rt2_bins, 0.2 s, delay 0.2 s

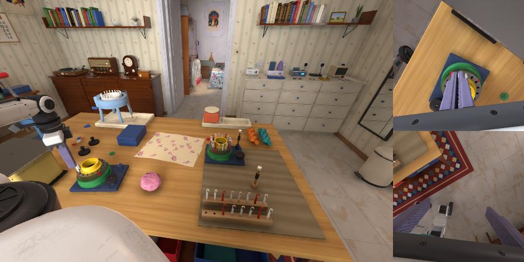R 432 -250 384, 0 0 -100, 0 -100 0, 128. L 98 758 123, -1 0 -100, 17 99 0, 3. Base. Head 46 32. Camera 133 64 572, 59 61 -52, 72 -70 0

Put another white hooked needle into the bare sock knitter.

0 128 128 128 128 128 128 0 128 128 124 128 128 128 255 128 128 128 128 128
